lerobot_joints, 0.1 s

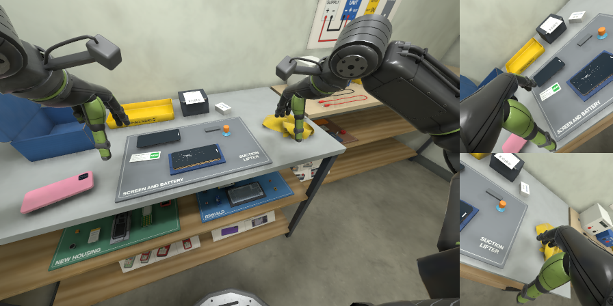R joints 95 59 -62 117 75 -97 54, 456 -243 945, 0 0 -100, 100 0 0, 96, tips 15 -12 123, 21 106 124, 4 106 125, -13 107 122, -28 104 102. L joints 112 48 -76 117 83 -97 67, 434 168 982, 0 0 -100, -100 0 0, 96, tips 15 12 123, 23 -106 124, 6 -106 125, -10 -40 67, -21 -39 59. Torso joints 222. Base. Camera 102 -16 1197, 72 -14 -67, -19 -98 0
{"right_j1.pos": 94.7, "right_j2.pos": 58.7, "right_j3.pos": -62.3, "right_j4.pos": 117.2, "right_j5.pos": 75.4, "right_j6.pos": -96.7, "right_j7.pos": 53.7, "right_grip.pos": 100, "right_thumb_x.pos": 14.9, "right_thumb_y.pos": -12.0, "right_thumb_z.pos": 123.1, "right_index_x.pos": 21.1, "right_index_y.pos": 105.6, "right_index_z.pos": 124.2, "right_middle_x.pos": 3.9, "right_middle_y.pos": 106.3, "right_middle_z.pos": 125.3, "right_ring_x.pos": -12.5, "right_ring_y.pos": 106.7, "right_ring_z.pos": 121.6, "right_little_x.pos": -28.1, "right_little_y.pos": 104.3, "right_little_z.pos": 102.2, "left_j1.pos": 112.5, "left_j2.pos": 48.5, "left_j3.pos": -75.7, "left_j4.pos": 117.4, "left_j5.pos": 83.0, "left_j6.pos": -97.3, "left_j7.pos": 67.3, "left_grip.pos": 100, "left_thumb_x.pos": 15.1, "left_thumb_y.pos": 12.3, "left_thumb_z.pos": 123.0, "left_index_x.pos": 23.2, "left_index_y.pos": -105.5, "left_index_z.pos": 124.3, "left_middle_x.pos": 5.9, "left_middle_y.pos": -106.2, "left_middle_z.pos": 125.3, "left_ring_x.pos": -10.1, "left_ring_y.pos": -39.9, "left_ring_z.pos": 66.6, "left_little_x.pos": -21.2, "left_little_y.pos": -39.3, "left_little_z.pos": 59.4, "t1.pos": 222.1, "forward.pos": 0.0, "left.pos": 0.0, "turn_left.pos": 0.0}

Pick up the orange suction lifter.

{"right_j1.pos": 94.7, "right_j2.pos": 58.8, "right_j3.pos": -62.3, "right_j4.pos": 117.2, "right_j5.pos": 75.4, "right_j6.pos": -96.7, "right_j7.pos": 53.6, "right_grip.pos": 100, "right_thumb_x.pos": 14.9, "right_thumb_y.pos": -12.0, "right_thumb_z.pos": 123.1, "right_index_x.pos": 21.1, "right_index_y.pos": 105.6, "right_index_z.pos": 124.3, "right_middle_x.pos": 3.9, "right_middle_y.pos": 106.3, "right_middle_z.pos": 125.3, "right_ring_x.pos": -12.6, "right_ring_y.pos": 106.7, "right_ring_z.pos": 121.6, "right_little_x.pos": -28.1, "right_little_y.pos": 104.3, "right_little_z.pos": 102.2, "left_j1.pos": 112.5, "left_j2.pos": 48.4, "left_j3.pos": -75.8, "left_j4.pos": 117.3, "left_j5.pos": 83.0, "left_j6.pos": -97.3, "left_j7.pos": 67.3, "left_grip.pos": 100, "left_thumb_x.pos": 15.1, "left_thumb_y.pos": 12.0, "left_thumb_z.pos": 123.1, "left_index_x.pos": 23.1, "left_index_y.pos": -105.7, "left_index_z.pos": 124.2, "left_middle_x.pos": 6.0, "left_middle_y.pos": -106.2, "left_middle_z.pos": 125.3, "left_ring_x.pos": -10.1, "left_ring_y.pos": -40.3, "left_ring_z.pos": 66.6, "left_little_x.pos": -21.6, "left_little_y.pos": -39.2, "left_little_z.pos": 59.3, "t1.pos": 222.1, "forward.pos": 20.1, "left.pos": 2.8, "turn_left.pos": -6.4}
